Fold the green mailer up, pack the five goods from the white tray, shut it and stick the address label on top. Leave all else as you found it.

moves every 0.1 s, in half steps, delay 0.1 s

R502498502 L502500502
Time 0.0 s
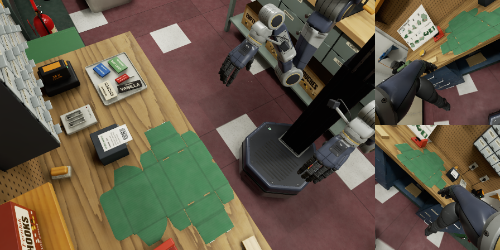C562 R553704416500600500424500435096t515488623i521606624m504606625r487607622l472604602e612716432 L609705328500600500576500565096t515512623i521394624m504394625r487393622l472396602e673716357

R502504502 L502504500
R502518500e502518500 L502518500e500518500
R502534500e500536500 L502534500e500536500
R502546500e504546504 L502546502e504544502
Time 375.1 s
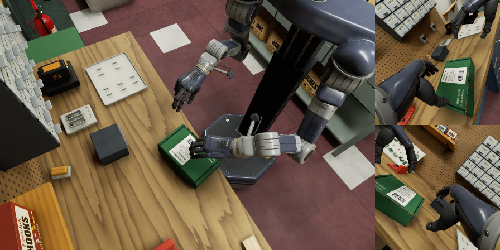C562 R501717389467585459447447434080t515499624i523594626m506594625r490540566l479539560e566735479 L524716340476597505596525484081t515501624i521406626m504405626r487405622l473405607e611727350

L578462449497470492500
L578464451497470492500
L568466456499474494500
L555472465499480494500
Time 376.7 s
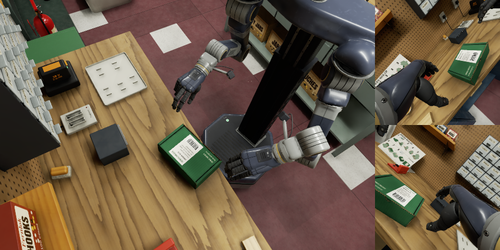C562 R501717389467585459447447434080t515499624i523594626m506594625r490540566l479539560e566735479 L549705323483599497597517515081t515501624i521406626m504405626r487405622l473405607e616725345

done
